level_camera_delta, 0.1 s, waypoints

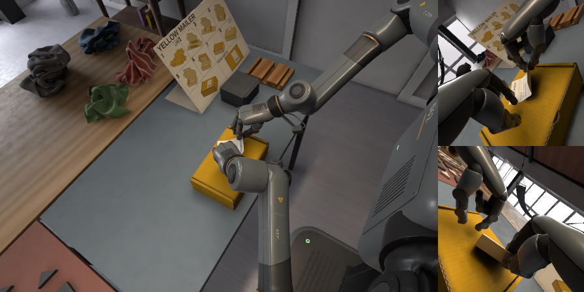R 0 676 482, -41 91 -2, -91 -41 -4, 0, tips 17 35 123, 23 46 123, 6 47 125, -14 43 56. L -31 685 384, -7 99 14, 42 16 -90, 7, tips 16 -29 124, 25 -62 125, 6 -44 75, -13 -40 67. Base. Camera 794, -8 83 55, 100 10 0

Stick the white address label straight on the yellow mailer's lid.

R500501499500499501500t503515495i499490495m500494496r500500500 L480495493502509500501t500500500i499500500m500500500 B500500500
